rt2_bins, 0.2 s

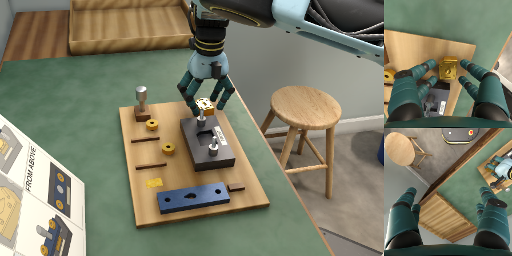R 499 -147 1115, 0 0 -100, 0 100 0, 112, tips 19 -66 131, 19 66 131, -19 66 131, -19 -66 131. L 468 98 841, 0 0 -100, -64 -77 0, 43, tips 19 30 131, 19 -30 131, -19 -30 131, -19 30 130. Camera 179 743 1334, 34 -70 -63, -88 -47 4

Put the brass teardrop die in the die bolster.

0 128 128 128 128 128 128 0 128 128 128 128 128 128 128 128 128 128 128 128 128 128 128 128 128 128 156 128 128 128 128 128 128 128 128 128 128 128 128
